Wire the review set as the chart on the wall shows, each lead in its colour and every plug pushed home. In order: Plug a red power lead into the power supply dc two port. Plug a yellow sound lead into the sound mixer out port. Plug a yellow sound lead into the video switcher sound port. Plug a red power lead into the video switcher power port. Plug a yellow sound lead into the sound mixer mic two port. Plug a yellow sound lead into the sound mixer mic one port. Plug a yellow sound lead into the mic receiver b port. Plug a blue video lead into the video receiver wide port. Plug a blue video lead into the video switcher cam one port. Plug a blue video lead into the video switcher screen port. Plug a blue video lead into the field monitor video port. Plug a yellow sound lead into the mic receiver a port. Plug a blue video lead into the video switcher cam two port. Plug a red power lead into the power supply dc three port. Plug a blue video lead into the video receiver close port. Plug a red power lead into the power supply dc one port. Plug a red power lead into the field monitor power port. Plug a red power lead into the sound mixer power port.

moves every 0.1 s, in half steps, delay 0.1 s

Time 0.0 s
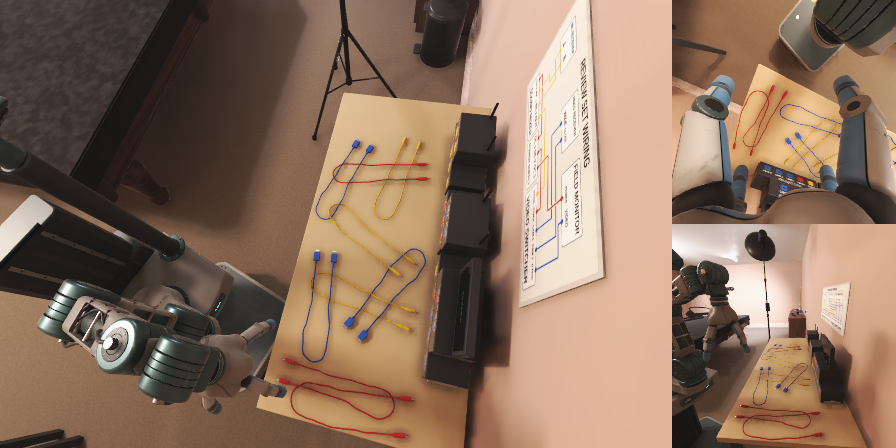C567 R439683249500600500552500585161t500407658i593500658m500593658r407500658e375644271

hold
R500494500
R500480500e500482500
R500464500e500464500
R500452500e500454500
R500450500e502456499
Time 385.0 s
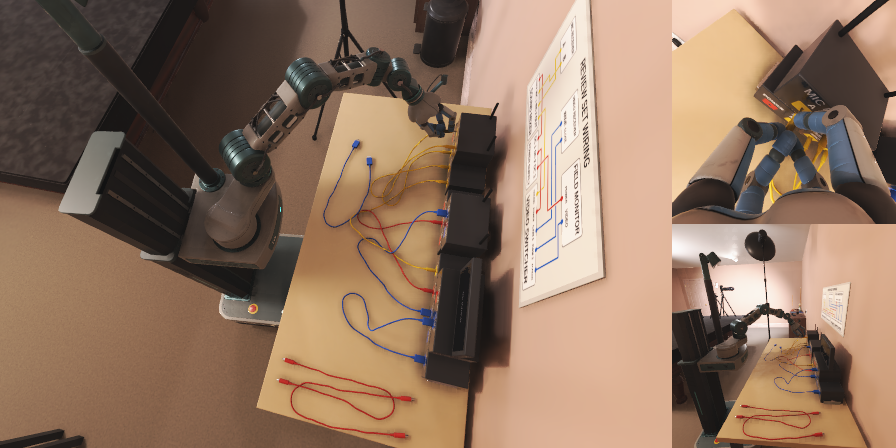C567 R567741431559579482472499404004t500490658i531500657m500512659r508500643e469666416

hold
Rt500502499
Rt500503498i499500500
R501500496t500504497
R499500496501500498500
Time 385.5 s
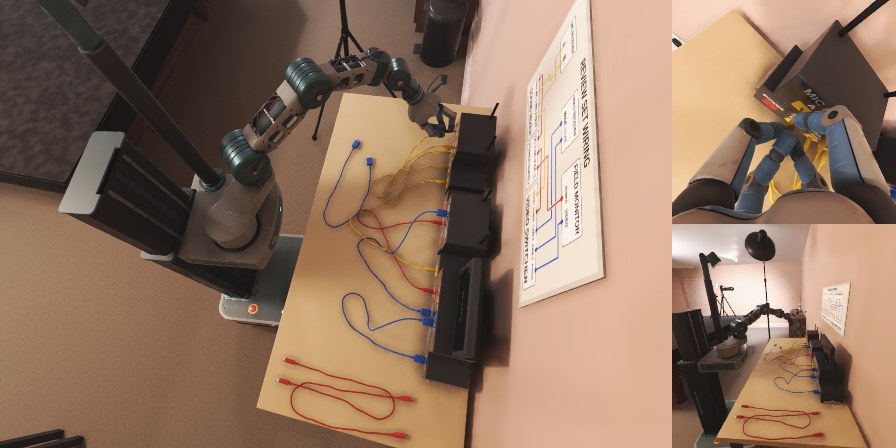C567 R567741430559579482472499404004t500490658i531500658m500512659r507500643e469666415

hold
R497502497
Rt500501500
hold
Rt500502500
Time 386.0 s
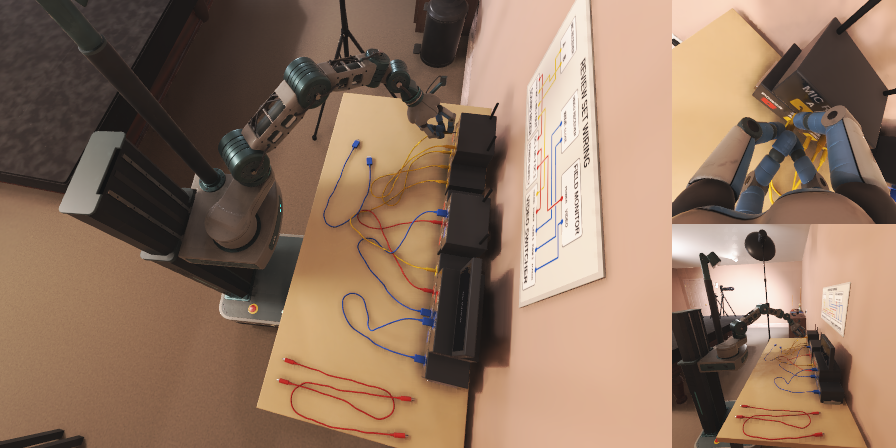C567 R567741430559578482472500404004t500489658i530500657m500512659r508500643e468665415

Rt500503499
Rt500504499
Rt500505498
R500498500
R499498502502500501500
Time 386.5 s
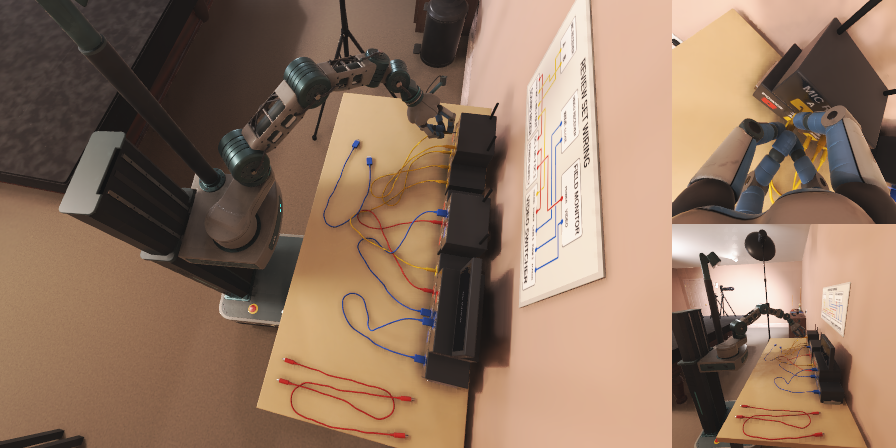C567 R567741430559579482472500404003t500490658i530500657m500513659r508500643e468665415

hold
hold
R499500502
hold
hold
hold
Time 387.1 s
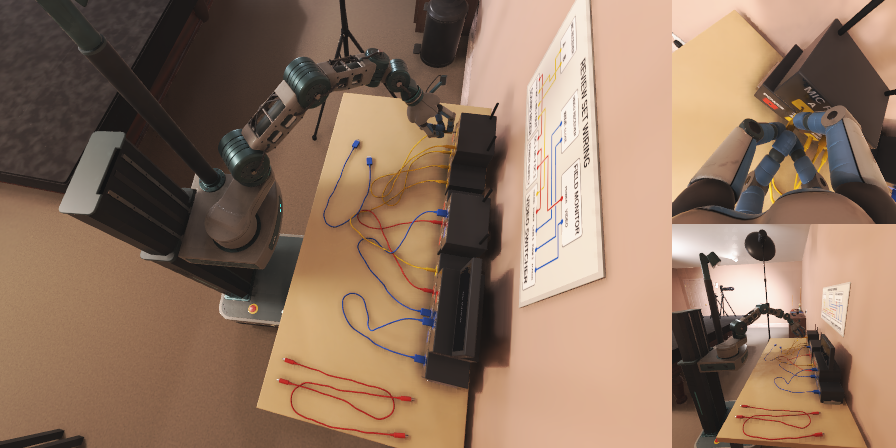C567 R567741430559579483472501404003t500490658i530500657m500513659r508500643e468665415

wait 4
R502500501
R504500499
R505500497
R507500498
R507498498
hold
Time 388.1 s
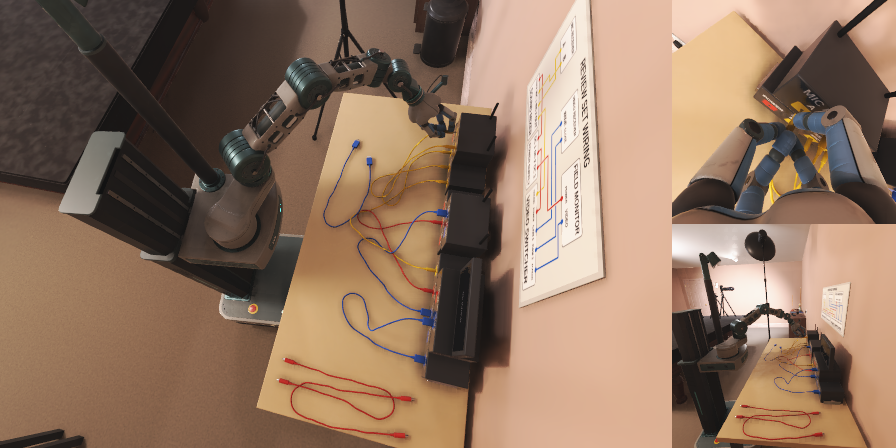C567 R568741430559579483472501404003t500490658i530500657m500513659r508500643e469666415

Rt500500499i501500500
Rt500500498
hold
Rt500502498
Rt500503498
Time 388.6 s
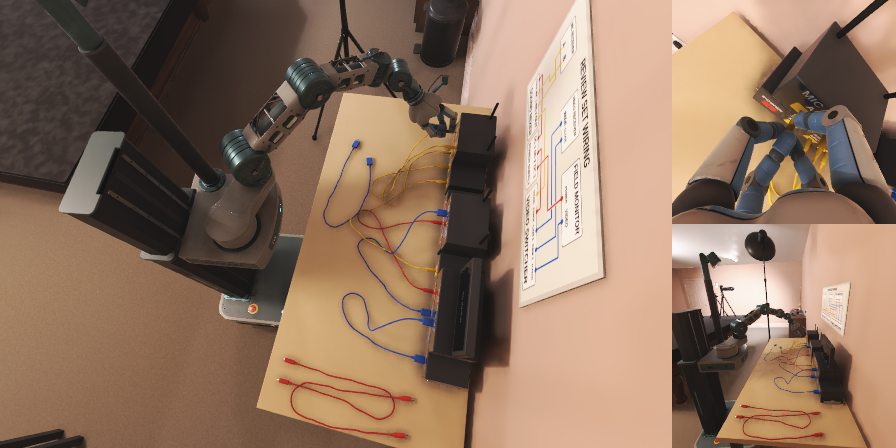C567 R568741430559579483472501404004t500489657i531500658m500512659r508500643e469666415

Rt500505499
R501500498499500498500t500506499
R501500498498498493500t500506500
R501498498496498486500t500506499
R499498498495498482500
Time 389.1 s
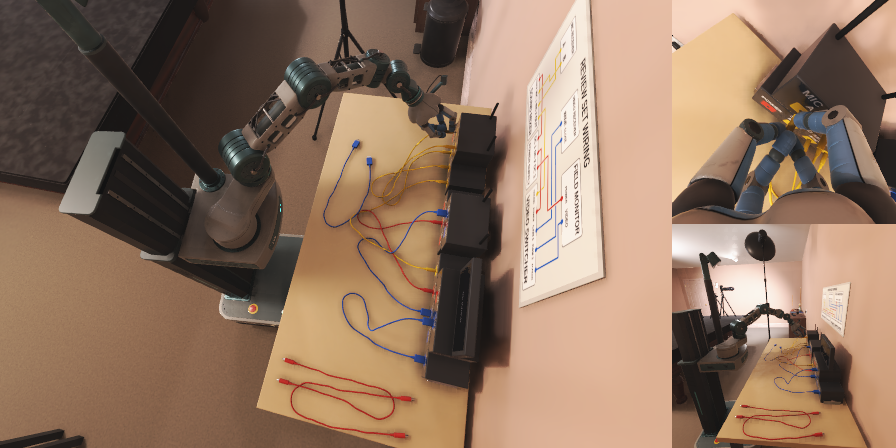C567 R568741430563576483473500404003t500491659i531500658m500513659r508500643e468665416

R501498498495498482500t500505497
R502498499496498486500e485506508
R505498497
R505498497499500496500
hold
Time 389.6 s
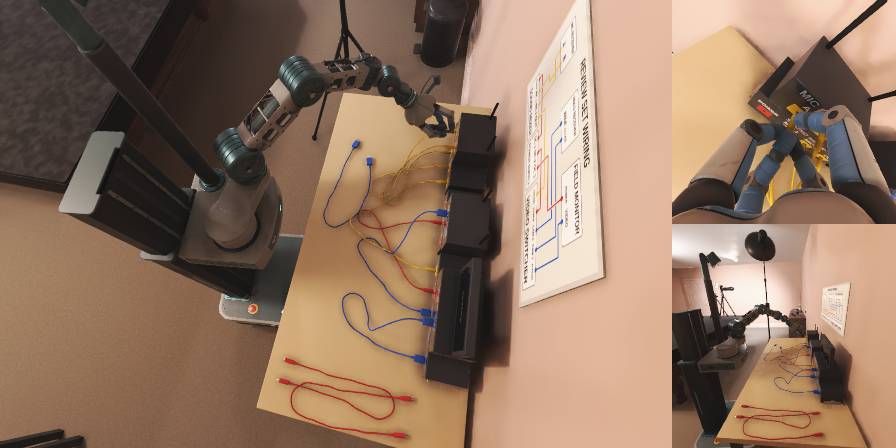C567 R568740430570568481474500403003t500491658i531500658m500513659r508500643e465666417

R505502497
hold
hold
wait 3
R505502497
hold
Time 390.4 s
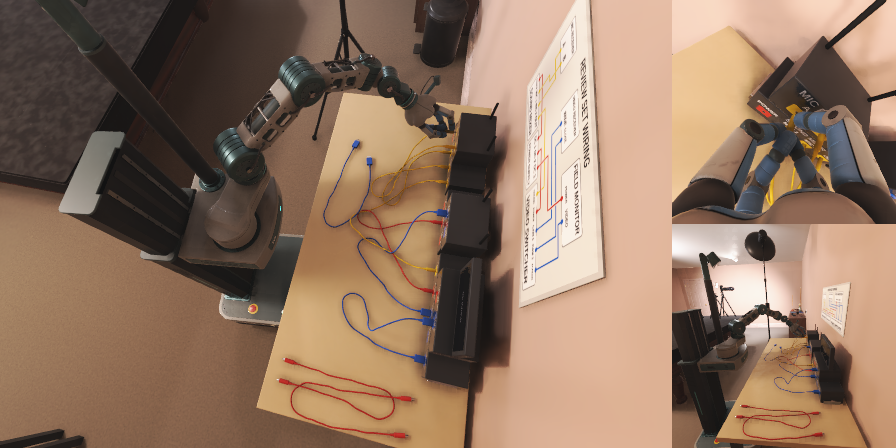C567 R568741430571568481474500403003t500491658i531500658m500513659r508500643e465666417

hold
hold
hold
hold
Rt500502497m500489494
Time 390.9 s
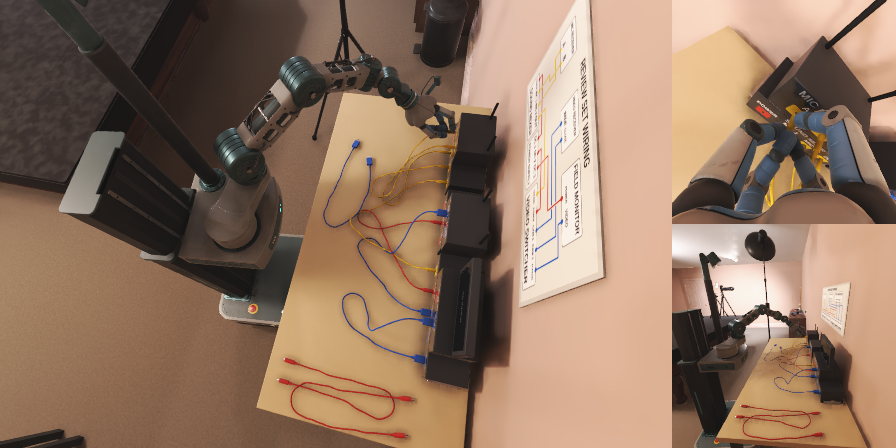C567 R569741430571568481474500403003t500491658i531500658m500513659r508500643e465666417

Rt500502496
Rt500503495m500489494
Rt500506495
Rt500509495
Rt500511497r498500502
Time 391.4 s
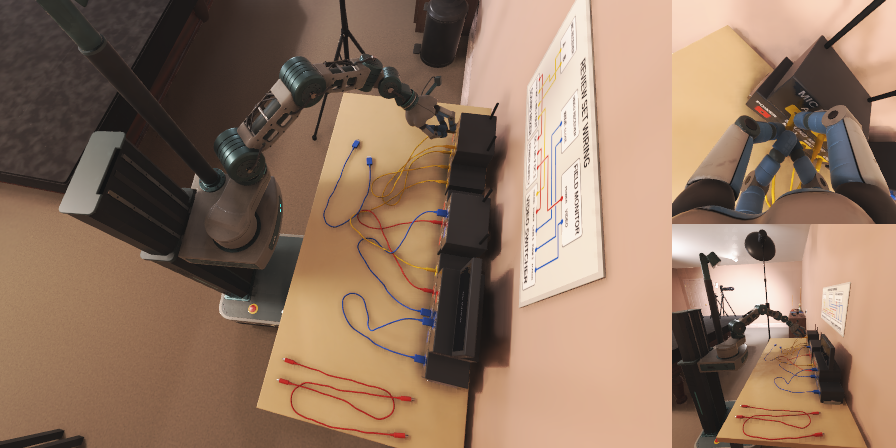C567 R569741430571568481474500403002t500490655i531500658m500510658r508500642e465666417

hold
R500500500
Rt500502500r499500501
Rt500503499
Rt500504498
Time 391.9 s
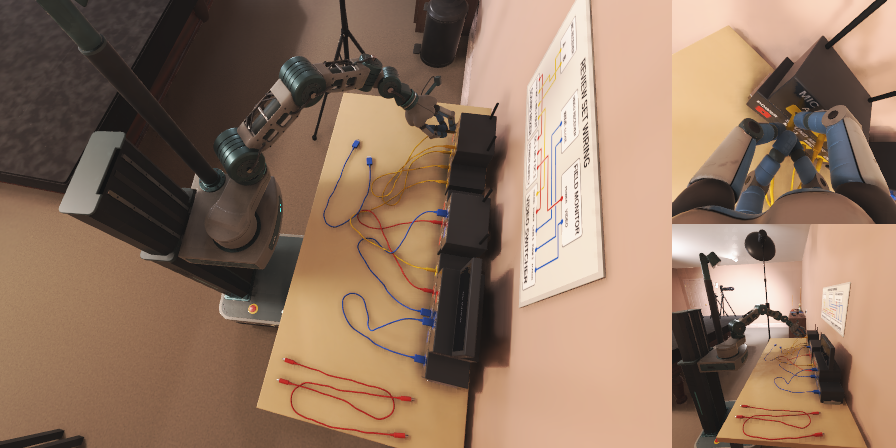C567 R569741430571568481474500403002t500490658i531500658m500511658r508500643e465666417

Rt500506496
Rt500509494m500492495
Rt500511492m500488493
Rt500513491
Rt500515490
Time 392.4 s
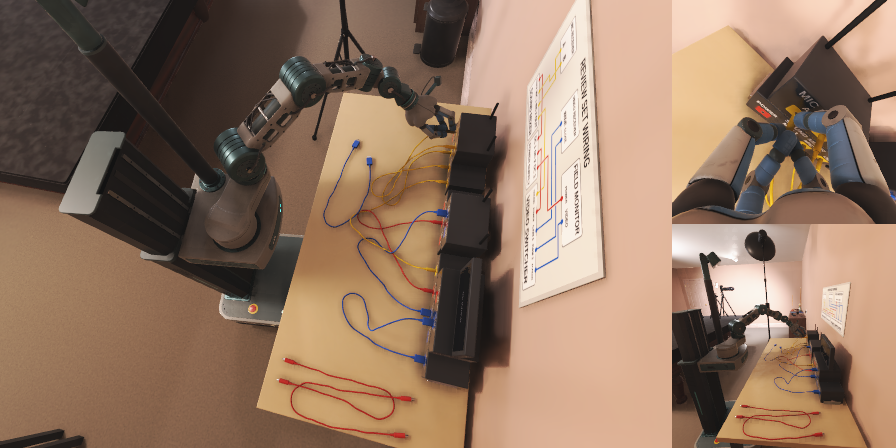C567 R569741430571568481474500403001t500492656i531500658m500511658r509500642e465666417

R500500500t500517491
Rt500518491
Rt500517492
hold
hold
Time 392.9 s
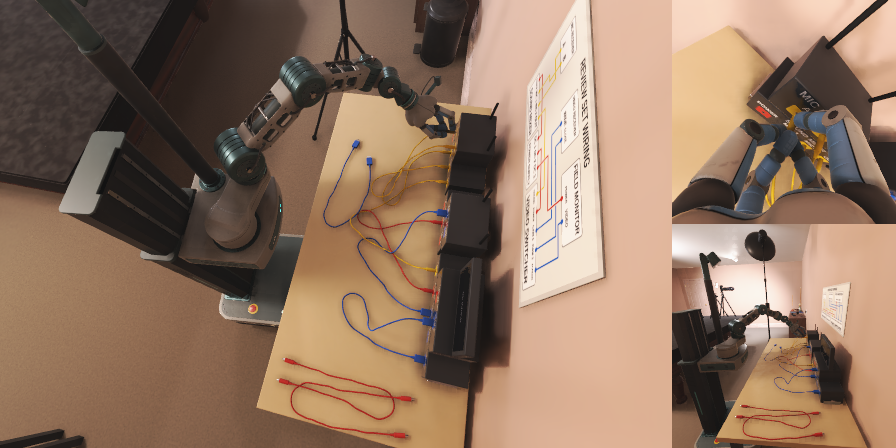C567 R569741430571568481474500403000t500494657i531500658m500513658r510500641e465666417

hold
R502500499
R507500498
R512500495
R516500494
R519498493
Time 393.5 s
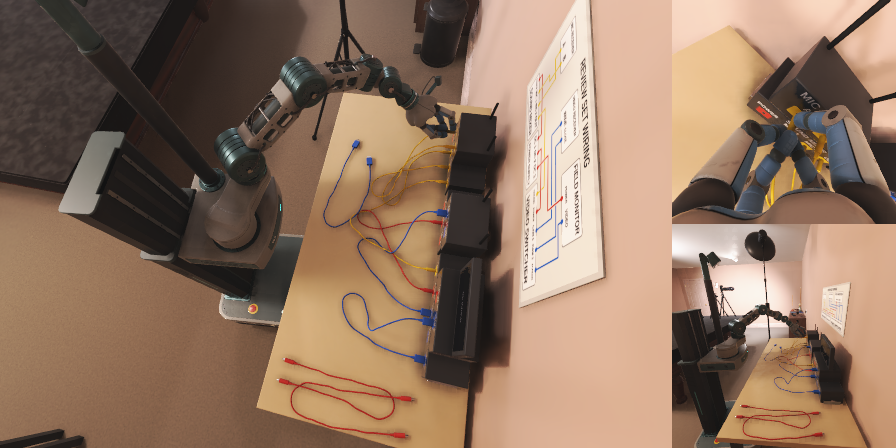C567 R569741430571568481475500403000t500494657i531500658m500513658r510500641e466667417

R520496489
R522496488t500500499
R523498486t500499498
R521502485t500500497
R518500489t500503496
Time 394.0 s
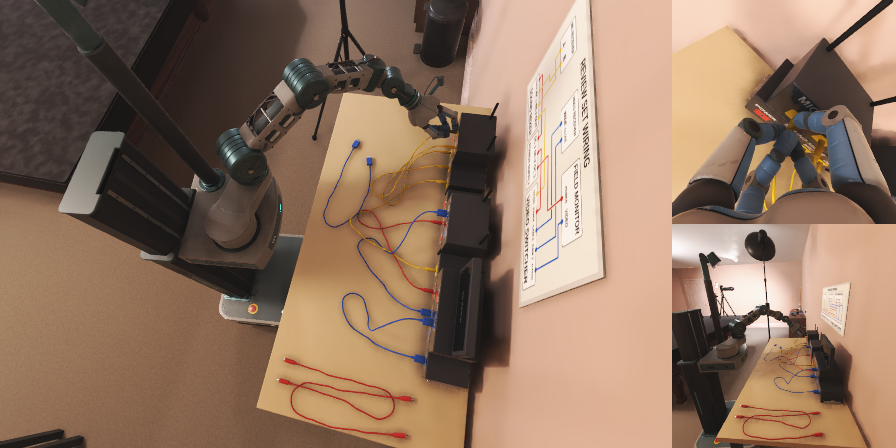C567 R571741429570569481475500403001t500491656i531500658m500510657r509500641e467667417

R519500491t500507496r497500502
R521498492t500510496r494500504
R521496492
R521496492
Rt500503500r497500503
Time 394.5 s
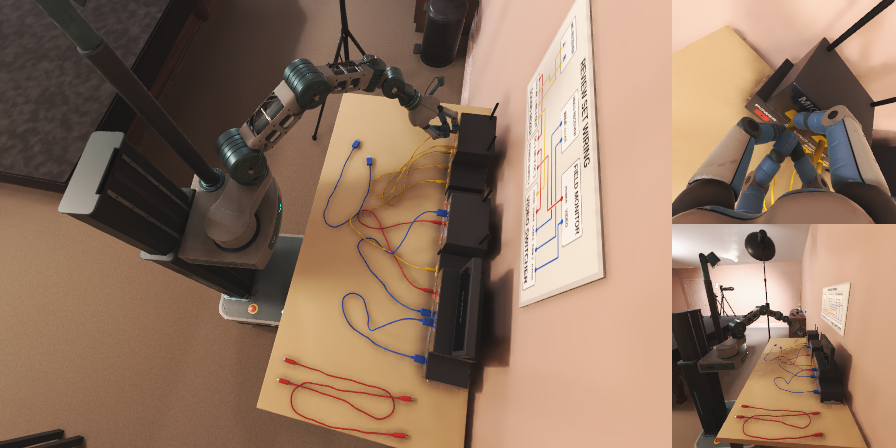C567 R571742430570569481475500403000t500492656i530500657m500511657r509500641e467668417

Rt500505500r496500505
Rt500506500r494500506
Rt500492500m500507500r493500507
Rt500491499r491500507
Rt500491499m500507500r490500508
Rt500493498i510500504m500507499r491500506
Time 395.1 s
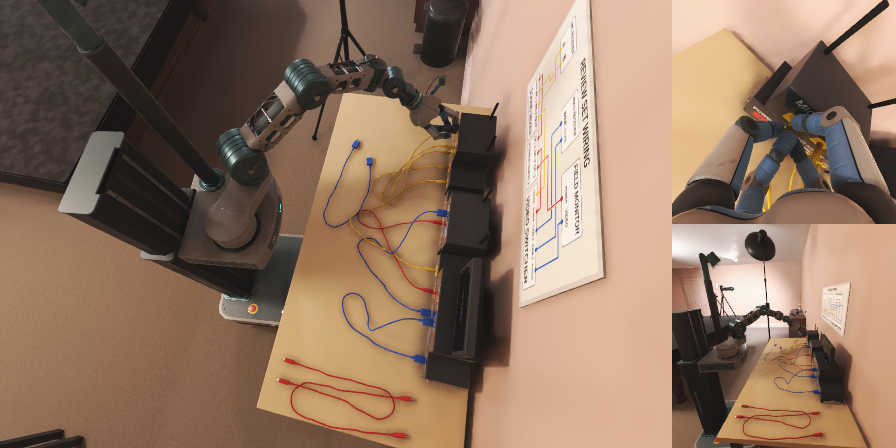C567 R573740429571568482474500403014t500484657i523500654m500517657r506500644e468668417

R507506492t500498499i515500505m500504500r493500505
Rt500501500i516500505m500501500r494500504
R506506493t500503501m500498500r495500502
Rr497500501
Rr498500500
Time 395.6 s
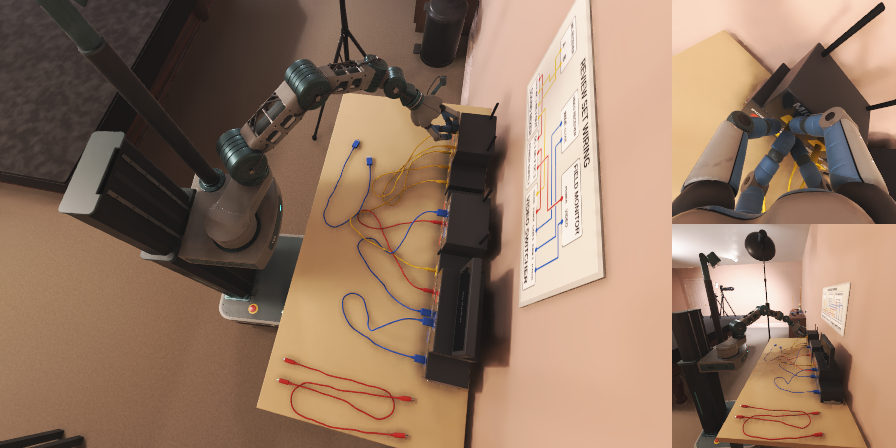C567 R573741429571568481475500403019t500482657i524500655m500520657r506500644e468668417

R509504492i516500504r499500500
Rr501500501
Rr502500501
Rr502500501
R506502493i516500504r502500501
R504500493r500500501
R497496495r499500501
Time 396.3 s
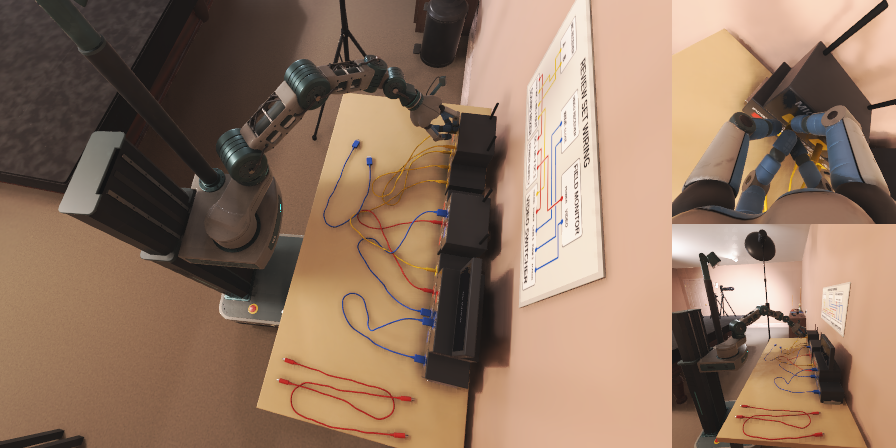C567 R573741429571568481475500403018t500483657i526500654m500519657r509500643e468668417

R484492497i514500504r496500501
R468488503i512500504r497500500
R447486510i506500503r499500499
R430486517t500499500i498500501
R419484520t500498501i493500500
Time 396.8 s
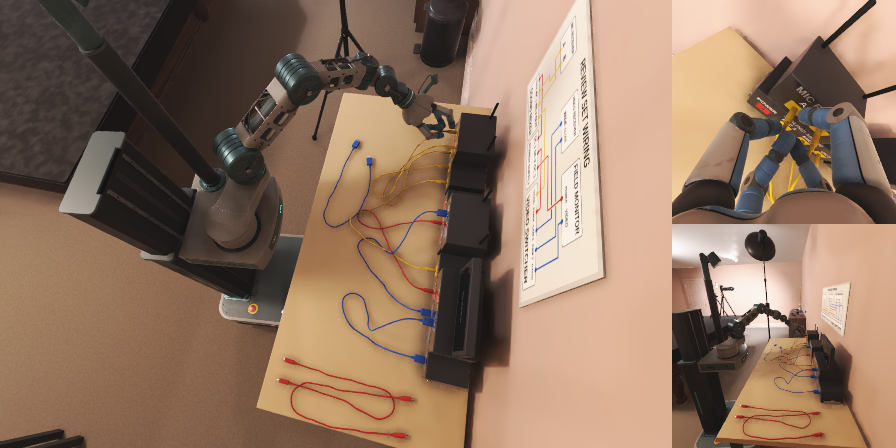C567 R562738431571568481474501403018t500483657i538500659m500519657r507500643e460661418

R415484521498500501500i493500499
R414486517496498505500m500501501
R418488511493494508500t500499500
R427496502485484516500
R436504490476474524500t500499500e465474486
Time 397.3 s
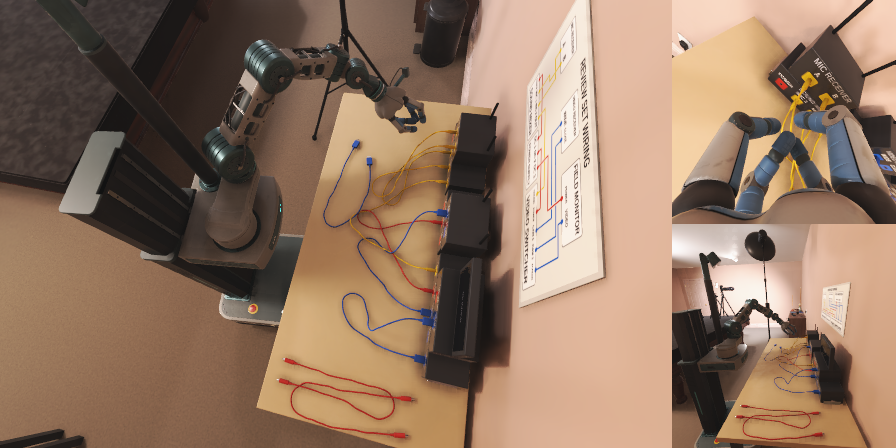C567 R541735434568571482481494402021t500481658i531500658m500520658r507500643e444652418

R446512478469462535500
R453516470465450542500
R458520465464444544500
R459522463466440546500
R456522464470436545500
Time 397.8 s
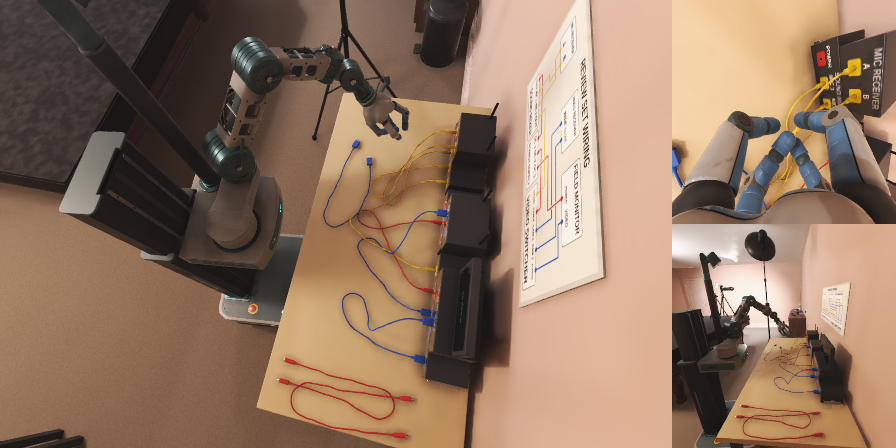C567 R527740427548586484531466411022t500480658i531500658m500521658r507500643e443645411

R456522464474432547500
R459520463478430546500
R461518464483430545500
R459520463487430544500
R460522465492430541500
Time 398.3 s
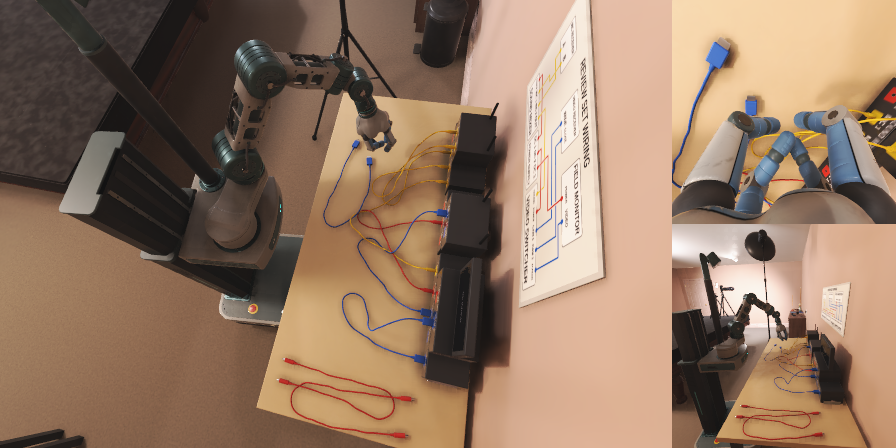C567 R515745418520597488587477456022t500480658i531500658m500521658r507500643e447641403

R465524469498438537500
R472522473500448529500
R479518479500464521500
R487512488502478515500e512506495
R493506496502490507500
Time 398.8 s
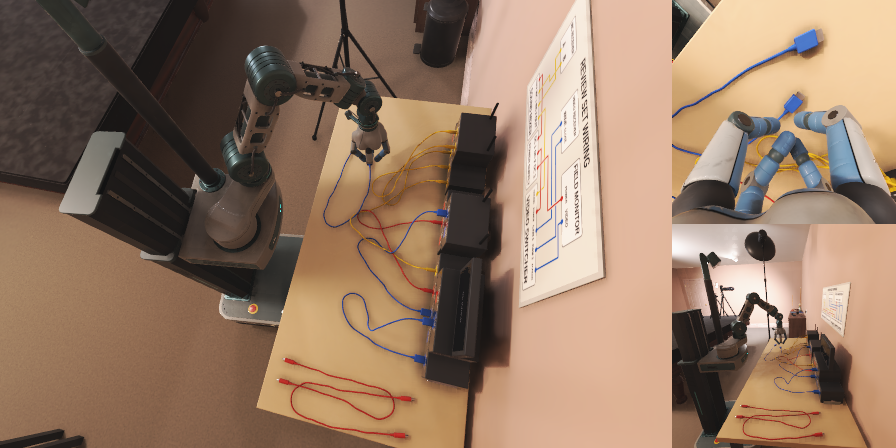C567 R507750412501600492600499496022t500480658i531500658m500521658r507500643e453642398

R498502499
R500500500500500500500
hold
Rt500504500i509500500m500495500
hold
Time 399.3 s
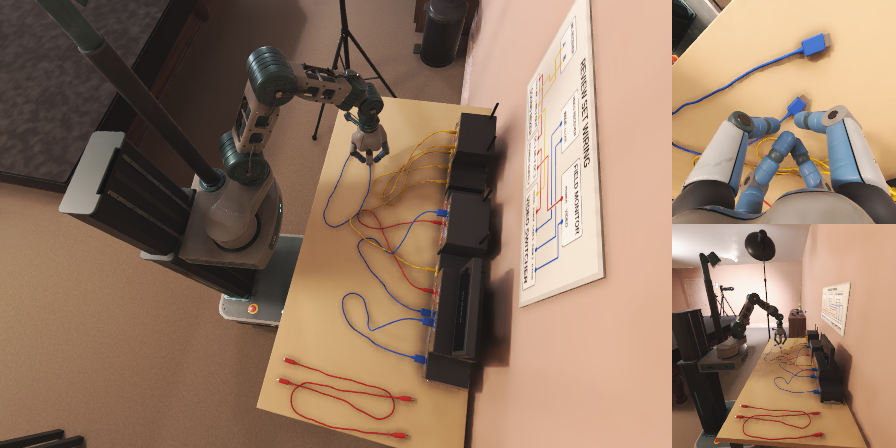C567 R507751412500600492600499497020t500481658i533500658m500520658r507500643e453642398

Ri509500500
Ri510500500
hold
hold
hold
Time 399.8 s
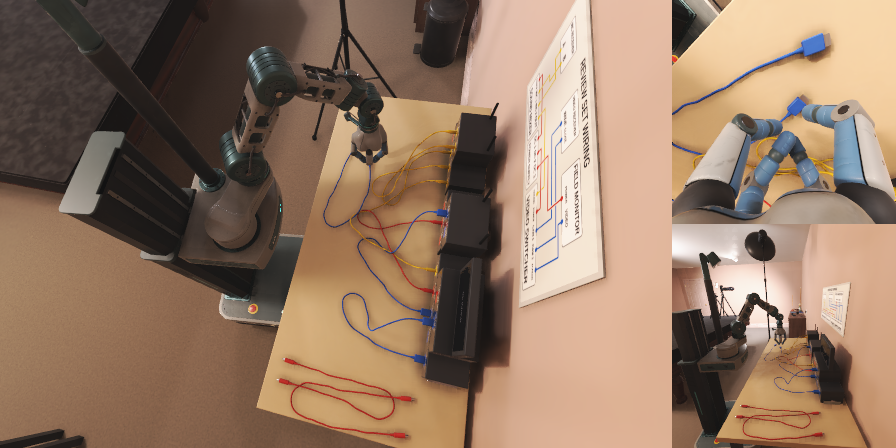C567 R507751412500600492600499497013t500484658i547500658m500516658r507500643e453642398

hold
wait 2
R500514500500496500500
R502528501499492502500
R501534502499490502500
R501532502500492500500
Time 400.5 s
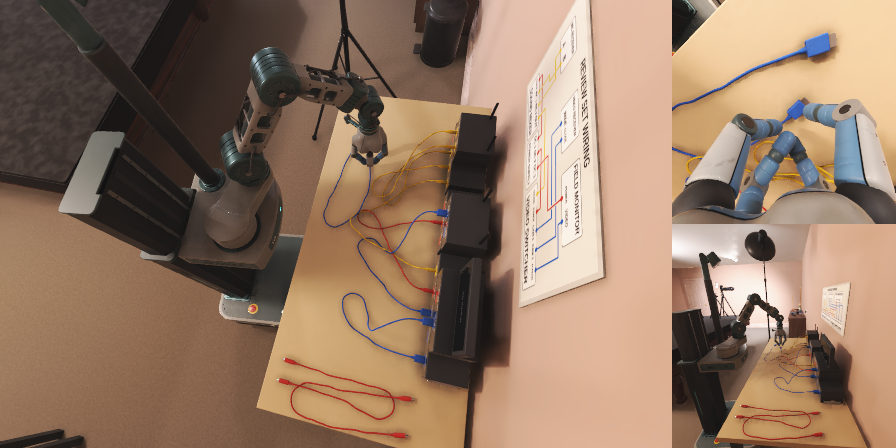C567 R507755412500600492600500502013t500484658i547500658m500516658r507500643e456644399

R498528499
R500520500
R500514500
R499510502
R499508504
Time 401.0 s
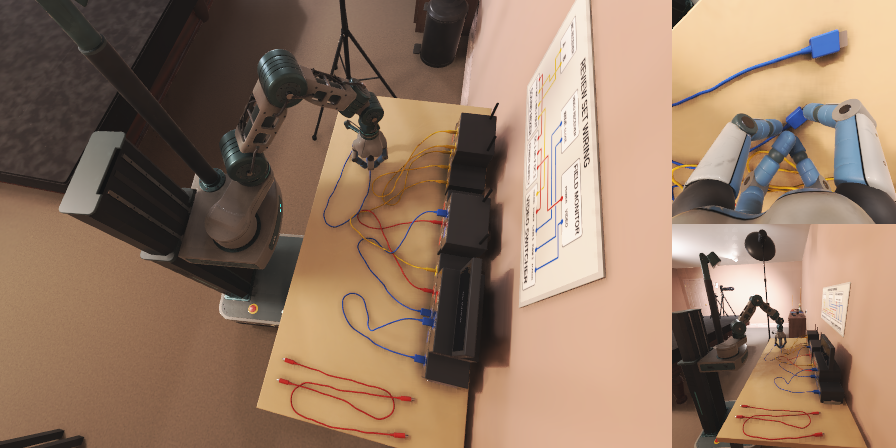C567 R507760413500600492600500503013t500484658i547500658m500516658r507500643e458646400

R499506504i500500499
R499506502i501500499
hold
Ri501500500
Ri501500501
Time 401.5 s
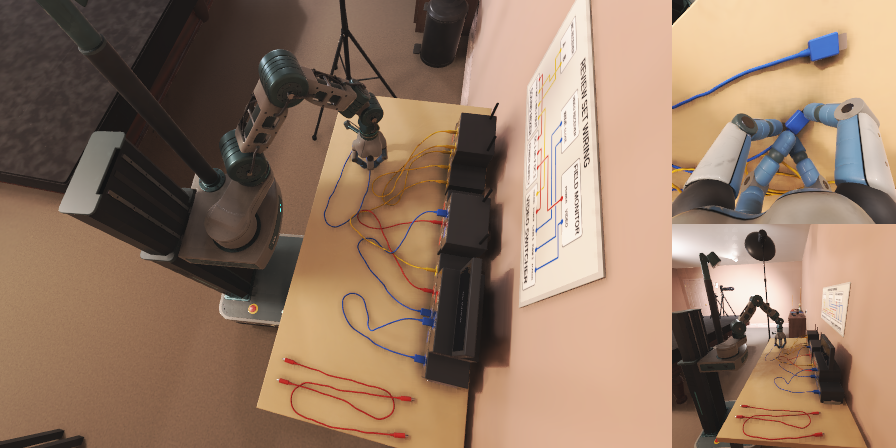C567 R507761413500600492600500503013t500484658i548500657m500516658r507500643e458646401

Rt500505500i500500501m500495499
Ri498500501
Rt500505500i497500501m500495499
Ri496500501m500494498
Rt500502500m500494498
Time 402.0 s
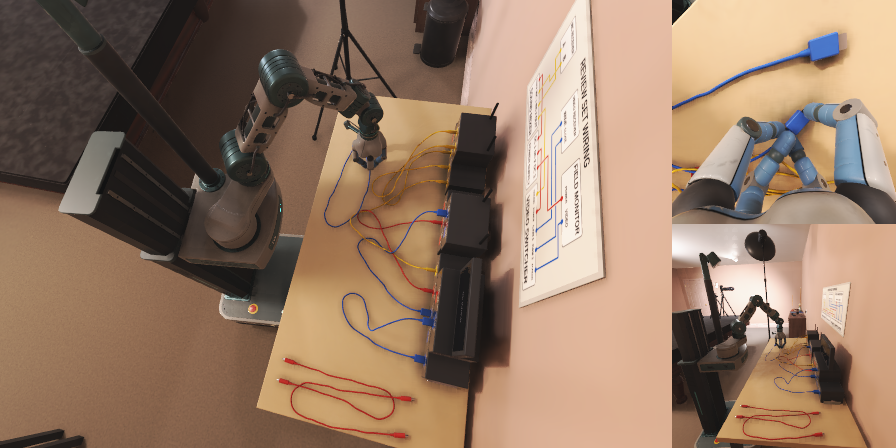C567 R507761413500600492600500504003t500489658i547500658m500511657r507500643e458646401

Rt500504499m500493497
Rt500505498i497500499m500492496
Rt500506497i499500499
Rt500506496i501500498
hold
Rt500507496m500492496
hold
Rt500501500i499500501m500493497r500500501
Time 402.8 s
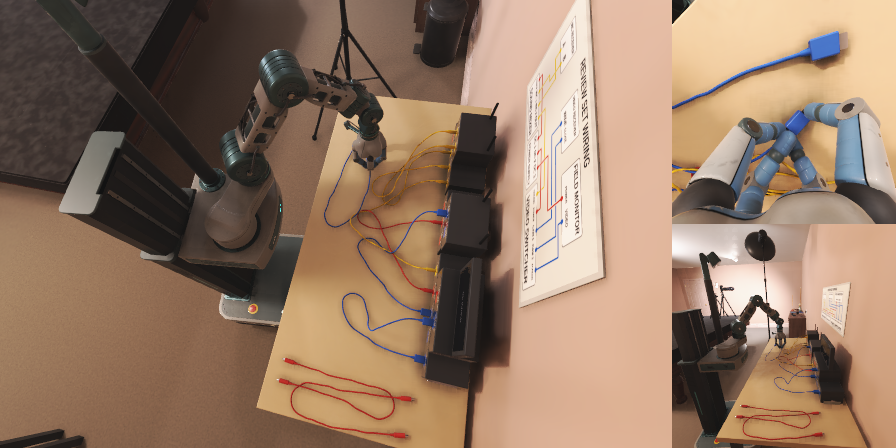C567 R507761413500600492600500503001t500490657i548500656m500510657r507500642e458646401

R500498500i497500501m500492495
R500494500m500492496
R500488500t500503499i497500502
R500476500t500504498m500492496
R500468500t500505497i501500500
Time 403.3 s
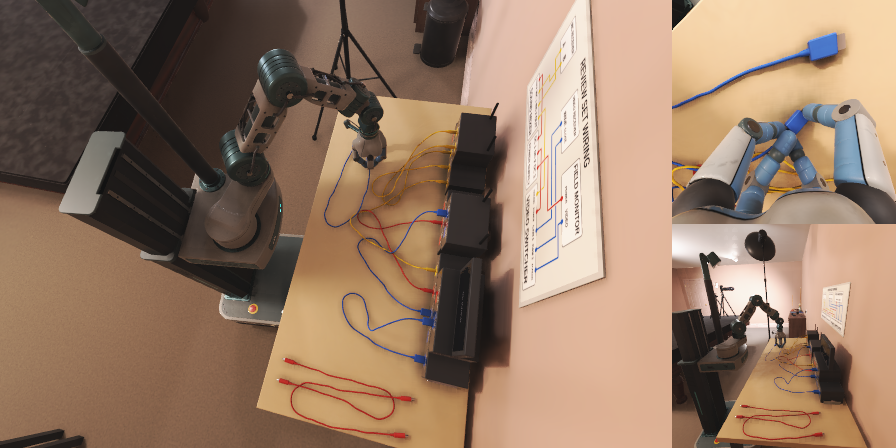C567 R507759413500600492600500503002t500489658i546500659m500510657r508500642e457645400

R500468500
R501474498
R501484498
R500494500
hold
